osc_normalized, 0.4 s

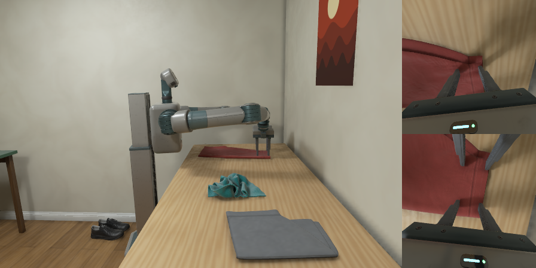R 655 -35 829, 4 15 -99, 97 -26 0, 58. L 687 84 828, -5 -15 -99, 97 -26 0, 58. Base. Camera 139 -1617 1276, 7 98 -18, 100 -8 -4

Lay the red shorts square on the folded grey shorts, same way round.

[0.002, 0.004, -0.038, 0.000, 0.000, 0.000, 0.09, -0.004, -0.007, -0.040, 0.000, 0.000, 0.000, 0.10, 0.000, 0.000, 0.000]
